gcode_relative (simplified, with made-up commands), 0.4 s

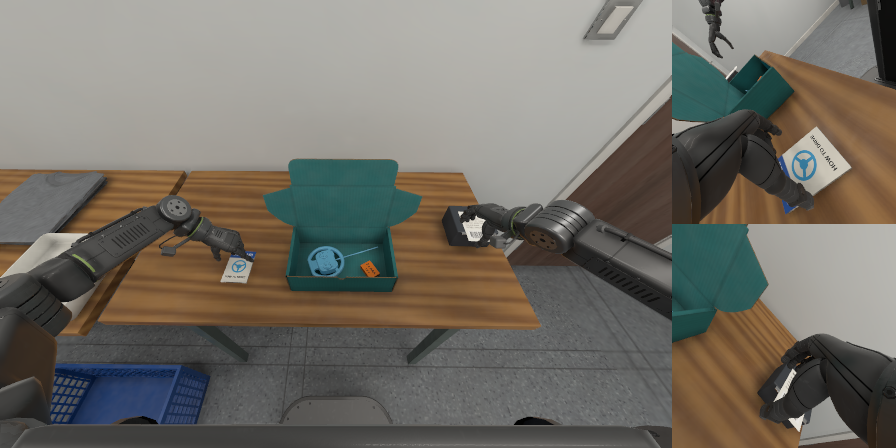R 503 -338 164, 14 2 -99, 97 18 14, 60, tips 13 3 105, 18 75 105, 4 75 105, -10 76 102, -22 75 92. L 494 288 46, 0 -2 -100, 6 100 -2, 58, tips 13 9 103, 12 -87 104, 5 -37 63, -8 -34 55, -18 -33 50. Base. Head 0 50. Camera 130 0 639, 64 0 -77, 0 -100 0

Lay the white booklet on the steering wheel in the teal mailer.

T1 G91 G1 X0.0 Y0.0 Z0.0 A0.0 B0.0 C0.0 S60.0
T2 G91 G1 X0.4 Y0.3 Z-8.6 A0.0 B0.1 C0.5 S58.6
